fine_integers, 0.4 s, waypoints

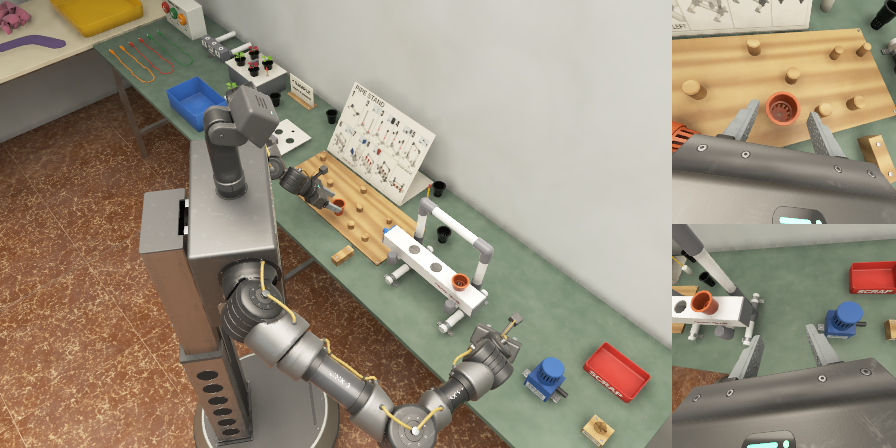R 673 -222 1016, 48 53 -70, 74 -67 1, 60. L 344 477 834, 68 10 -73, 14 -99 0, 68. Base. Camera 149 -856 2294, 10 64 -76, 99 -15 0
67277,-22217,101604,-24148,-10793,-10100,5970,34355,47686,83441,-28676,-2046,-11352,6792,0,0,0

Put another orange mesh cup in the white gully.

67313,-22218,101601,-24149,-10792,-10098,5970,36551,48142,81288,-28724,-2041,-11266,6784,0,2,2
